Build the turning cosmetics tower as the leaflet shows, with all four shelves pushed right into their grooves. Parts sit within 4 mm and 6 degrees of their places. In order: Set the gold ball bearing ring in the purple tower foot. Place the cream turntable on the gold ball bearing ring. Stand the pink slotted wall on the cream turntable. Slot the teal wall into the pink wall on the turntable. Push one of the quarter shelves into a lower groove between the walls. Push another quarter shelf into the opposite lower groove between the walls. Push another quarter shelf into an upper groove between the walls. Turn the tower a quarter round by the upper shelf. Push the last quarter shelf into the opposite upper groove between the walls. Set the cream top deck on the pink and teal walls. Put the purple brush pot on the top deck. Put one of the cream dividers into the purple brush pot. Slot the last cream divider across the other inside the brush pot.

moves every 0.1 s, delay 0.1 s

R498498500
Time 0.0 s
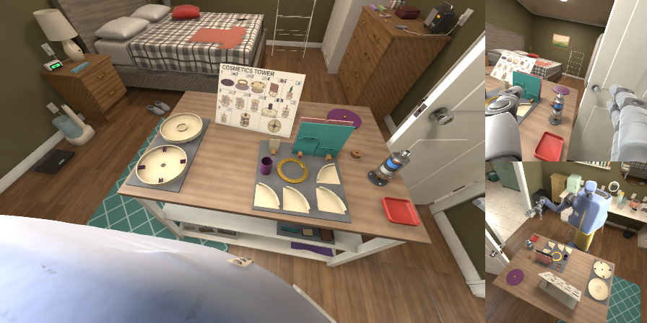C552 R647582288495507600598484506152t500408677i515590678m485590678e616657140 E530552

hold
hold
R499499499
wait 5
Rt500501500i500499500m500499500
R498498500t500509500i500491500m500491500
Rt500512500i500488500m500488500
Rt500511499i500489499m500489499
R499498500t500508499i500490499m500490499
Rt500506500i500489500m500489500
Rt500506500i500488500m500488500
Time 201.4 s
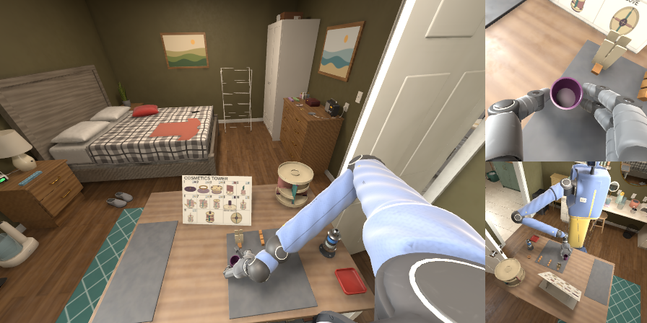C534 R488714350465582546580501560049t500464676i515536678m485535678e605598377 E474534

Rt500501500i500496500m500495500
Ri500501500m500499500
Rt500505499i500498500m500497499
Rt500511497i500495499m500494498
Rt500513497i500491499m500491498
Ri500492498
Ri500491498m500490498
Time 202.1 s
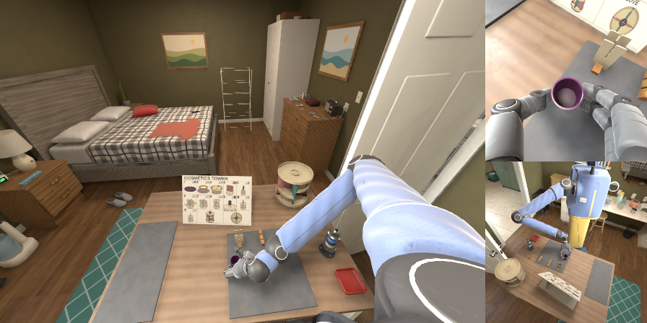C534 R488714350465582546580501560044t500467676i515534678m485533678e605598377 E474534

hold
hold
R496490502t500512497
R497478504
R501468509499501500500
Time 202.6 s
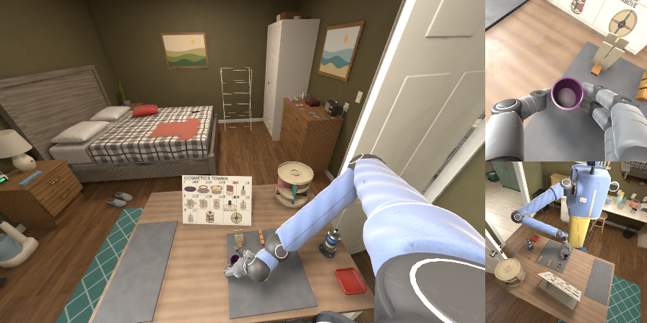C534 R488711350465582546580501560044t500467676i515533678m485533678e605597377 E474534

R507464516498503499500e526461497
R517463528497505499500e531450493
R525464538496507498500e540447486
R530465542496509497500e548453479
R532464544497509497500e551457472
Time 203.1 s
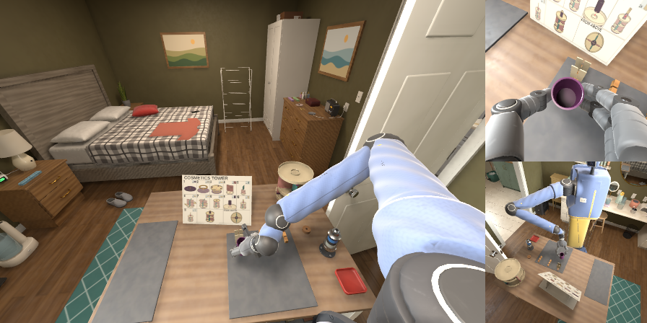C534 R498693363468583545584503554044t500467676i515533678m485533678e612577377 E474534

R532465545497509497500
R531465545497509498500
R530464544497509498500
R531464544497509498500
R530465543498509498500e546484462
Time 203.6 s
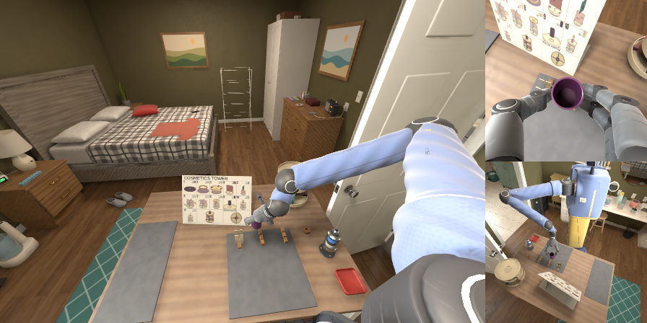C534 R517672388478587545592504538044t500467676i515533678m485533678e633557364 E474534

R530466544498509498500e541486463
R531467545497509498500
R533470548497509498500
R534475548498509498500
R535478549498509498500
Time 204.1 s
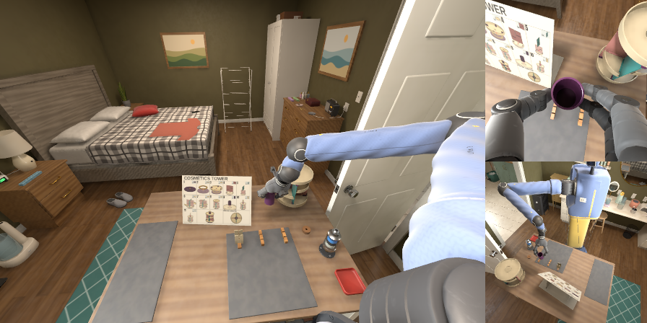C534 R533658409486589544597503525044t500467676i515533678m485533678e642552356 E474534

R536481550499509498500
R536485551499509498500e520500477
R537490551499510499500
R537493551499509499500
R537497550499509498500
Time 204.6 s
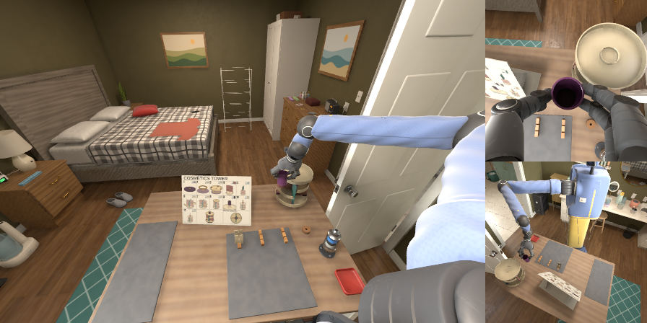C534 R554649438494591542600503508044t500467676i515533678m485533678e646549350 E474534

R537498551500509498500
R536499550500509498500e503503497
R537499549500508498500e501500499
R532498544500507498500e499500501
R526498537501507498500e499502501
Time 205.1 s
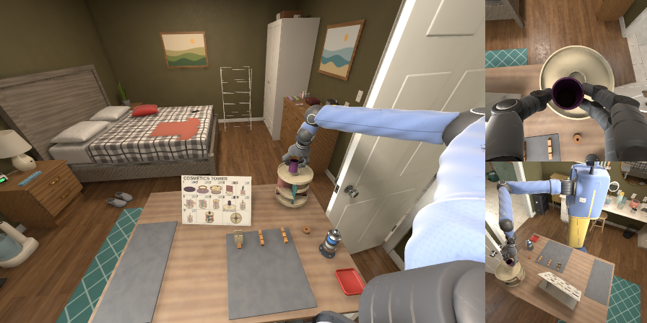C535 R573648460502591540600501494044t500467676i515533678m485533678e643548352 E474534

R516506524501505499500e500505501
R508514513
R502519505501501499500
R499518500
R496512499
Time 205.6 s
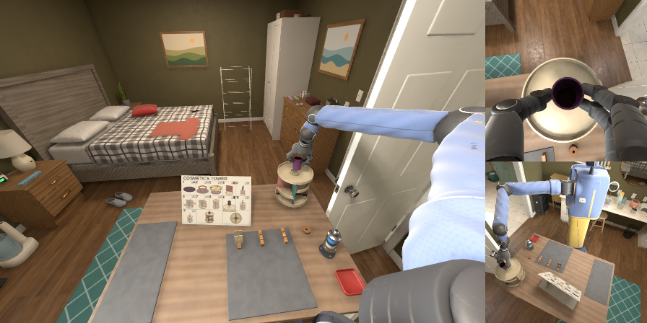C535 R580654469505591541599499488044t500467676i515533678m485533678e640549355 E474534

R497505500
hold
hold
hold
hold
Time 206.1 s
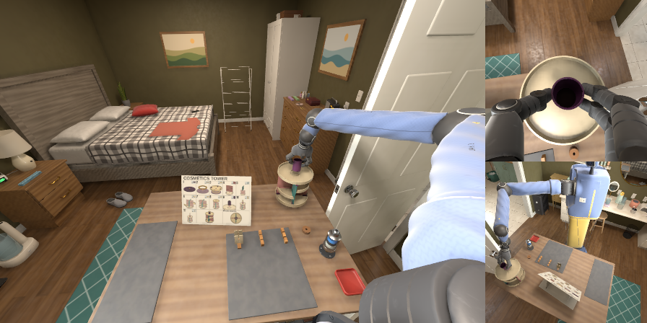C535 R580655469505591541599499488044t500467676i515533678m485533678e640549356 E474534

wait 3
R497502500
R496504500
R495505500
R495506501
R495507501
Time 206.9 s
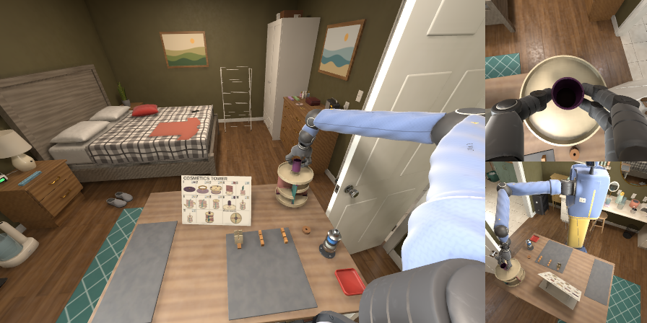C535 R579656469505591541599499488044t500467676i515533678m485533678e639550356 E474534

R497507500
R498507501
R498506501
R498505501501500500500
R498503500503500500500
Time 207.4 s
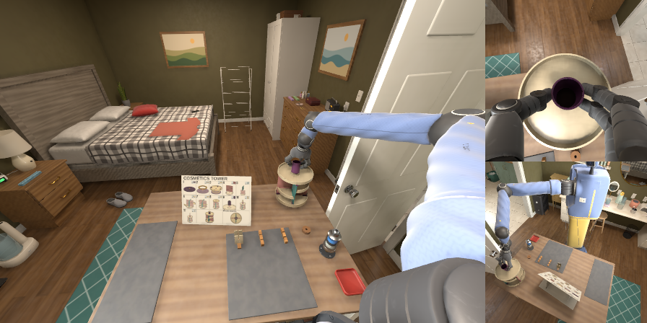C535 R578659470505591541599499488044t500467676i515533678m485533678e639550357 E474534

R498503499504500500500
R497503497506500499500
R497503497507500499500
R497503497507500499500
R498503496506500499500
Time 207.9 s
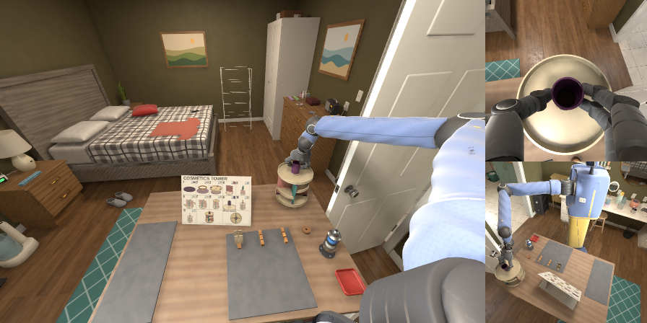C535 R578660469506587549599500488044t500467676i515533678m485533678e642552353 E474534

R497504497506500499500
R497505498504500500500
R497506499502500500500
R498506500
hold
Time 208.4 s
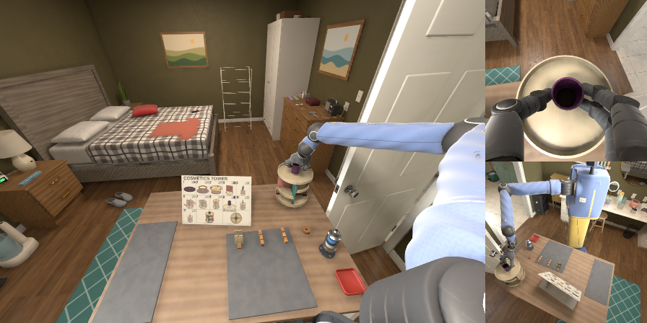C534 R578661468507583556599500488044t500467676i515533678m485533678e645554351 E474534

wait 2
Rt500506499i500495499m500495499
Rt500501500i500499500m500499500
Rt500499500i500502500m500502500
Rt500498500i500503500m500503500
Rt500496500i500504500m500504500
Rt500491500i500507500m500507500
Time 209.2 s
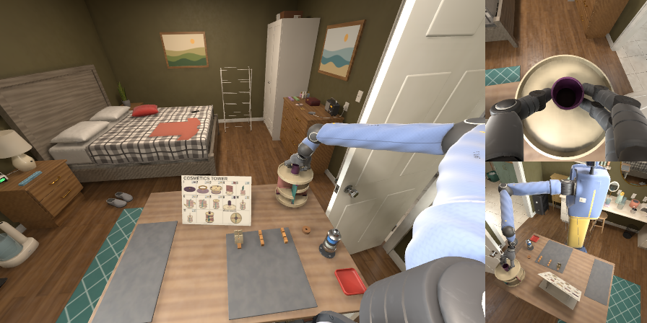C534 R578662468507582556599500488049t500465677i515536678m485535678e645554351 E474534

hold
Rm500505500
hold
Rm500501500
hold
hold
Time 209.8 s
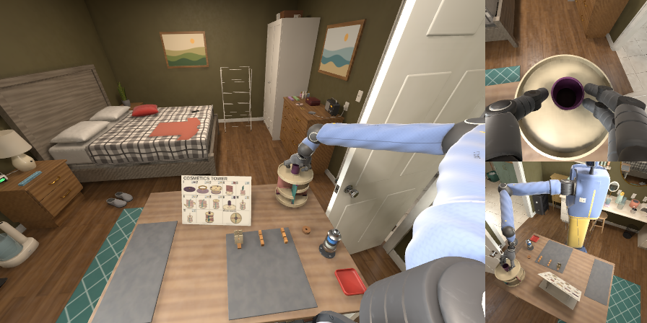C535 R578662468507582556599500488063t500456677i515542678m485542678e645554351 E474534

R497491498
R496480495t500504500i500496500m500496500
R493473488500502502500t500512500i500488500m500488500
R487477479499505504500t500512500i500488500m500488500
R479495465499510508500t500512500i500488500m500488500e514503484
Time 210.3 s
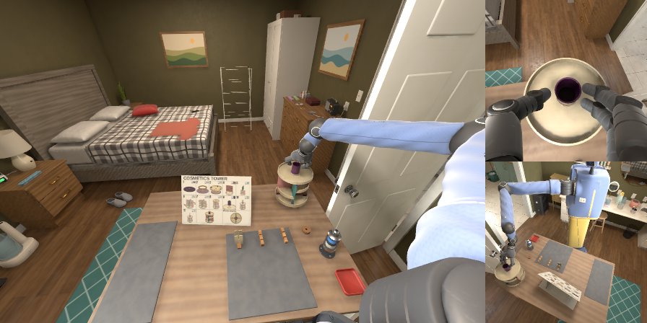C535 R577653464506582556599502486049t500464677i515535678m485535678e647553348 E474534

R471514454499513511500t500512500i500488500m500488500e514506484
R467526448499515512500t500512500i500488500m500488500e512509486
R464529447498516513500t500511500i500488500m500488500e509510488
R460530449497517514500t500504499i500497499m500497499e505509495
R458530452496517513500t500503500i500498500m500497500e499507502
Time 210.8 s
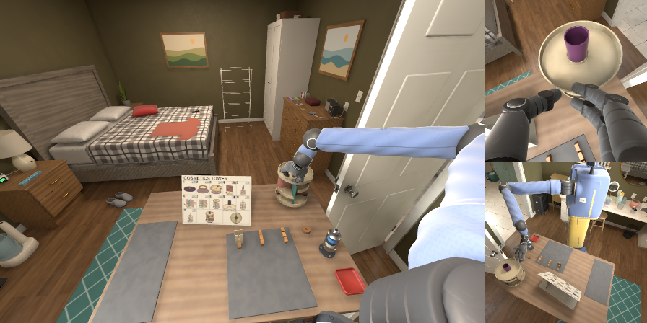C534 R561662437502584554588523459013t500482677i515517678m485517678e648555349 E474534

R454529456494516513500t500503499i500498499m500497499e494506507
R451528459493516513500t500507498i500494499m500494499e490506511
R450528460492517513500t500501500i500499500m500499500e487507515
R449528461491517512500t500503499i500498499m500497499e482506518
R447528463488518510500t500497501i500501501m500501501
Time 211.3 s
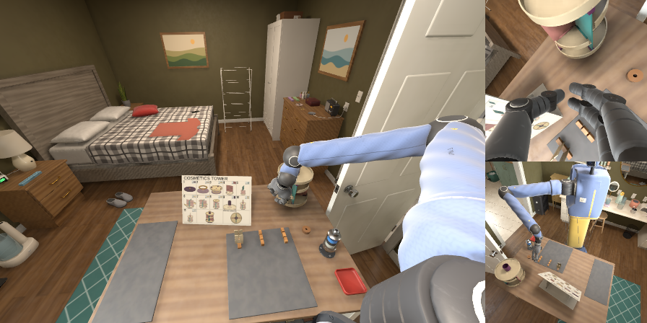C534 R539675417498589545567535435006t500486676i515515677m485514677e637555360 E474534

R446527465485518508500
R445526469482518505500
R445526471479518503500
R445526476476518501500
R445526480474518499500e453511523
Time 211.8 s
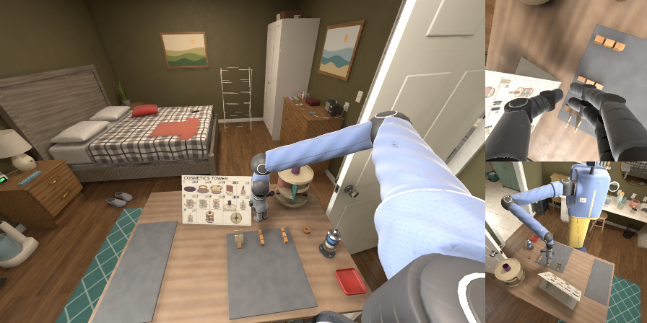C534 R510690397500599514535513407009t500483676i515515678m485515678e603561383 E474534

R449524484474517498500e454513519
R456520488475514498500e463516513
R468515492480511499500e480515506
R478511495486507499500
R488506497493504500500
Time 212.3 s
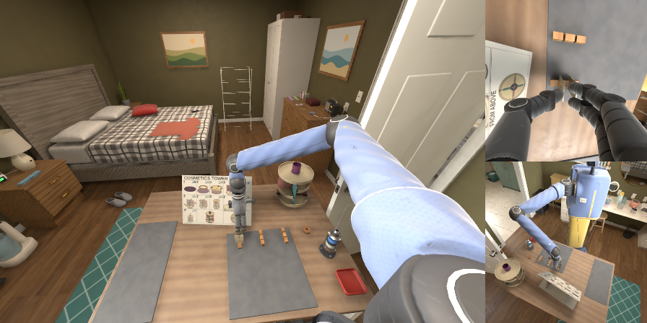C534 R492698389503597478513477403009t500483676i515515678m485515678e581566390 E474534

R494503500
R498502500
R498501500500500500500
hold
hold
